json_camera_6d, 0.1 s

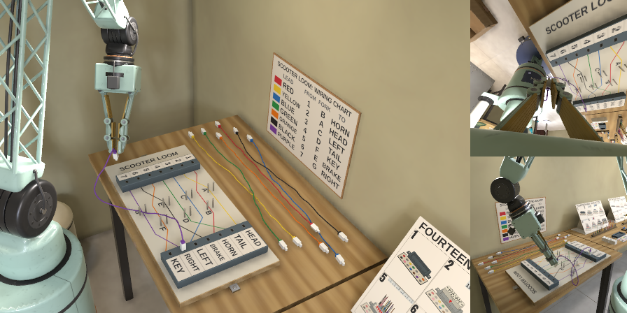R -358 -33 1463, -6 99 13, 100 7 -3, 12. Camera 1029, 4 -80 -59
{"arm": {"position": [-0.358, -0.033, 1.463], "rotation": [0.043, -0.129, 0.991, 0.997, 0.066, -0.035], "gripper": 0.012}}

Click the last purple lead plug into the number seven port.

{"arm": {"position": [-0.360, -0.012, 1.485], "rotation": [-0.053, -0.095, 0.994, 0.999, -0.011, 0.052], "gripper": 0.000}}
